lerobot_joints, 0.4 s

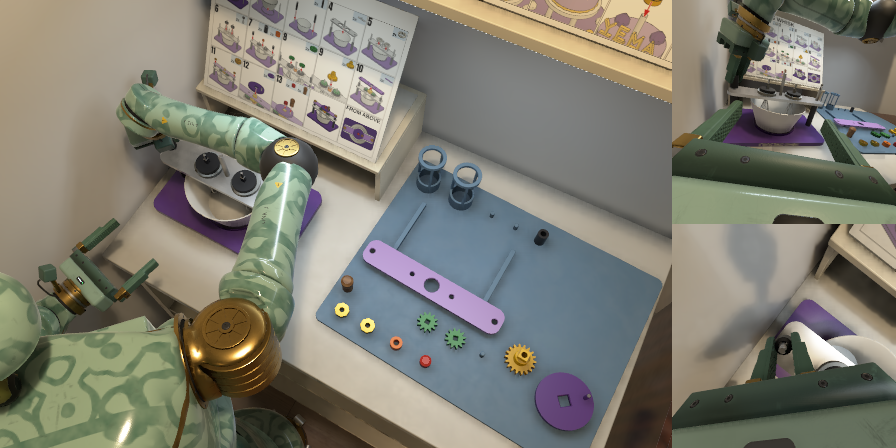R joints 82 31 -85 83 -144 87 25, 608 -172 977, 37 1 -93, 6 -100 2, 21. L joints -4 3 -26 111 88 -43 117, 391 -64 979, 48 -88 4, -88 -48 -1, 110. Torso joints 374. Base. Camera -190 -333 2025, 43 -9 -90, -29 -96 -4
{"right_j1.pos": 82.1, "right_j2.pos": 31.3, "right_j3.pos": -84.8, "right_j4.pos": 82.6, "right_j5.pos": -143.7, "right_j6.pos": 87.2, "right_j7.pos": 25.3, "right_grip.pos": 19, "left_j1.pos": -3.6, "left_j2.pos": 2.6, "left_j3.pos": -25.7, "left_j4.pos": 110.6, "left_j5.pos": 87.9, "left_j6.pos": -42.6, "left_j7.pos": 116.6, "left_grip.pos": 100, "t1.pos": 374.4, "forward.pos": 0.0, "left.pos": 0.0, "turn_left.pos": 0.0}

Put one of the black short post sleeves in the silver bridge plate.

{"right_j1.pos": 81.5, "right_j2.pos": 31.1, "right_j3.pos": -84.9, "right_j4.pos": 82.2, "right_j5.pos": -143.9, "right_j6.pos": 86.5, "right_j7.pos": 25.5, "right_grip.pos": 0, "left_j1.pos": -3.6, "left_j2.pos": 2.6, "left_j3.pos": -25.7, "left_j4.pos": 110.6, "left_j5.pos": 88.0, "left_j6.pos": -42.6, "left_j7.pos": 116.6, "left_grip.pos": 100, "t1.pos": 374.5, "forward.pos": 0.1, "left.pos": 0.2, "turn_left.pos": 0.0}
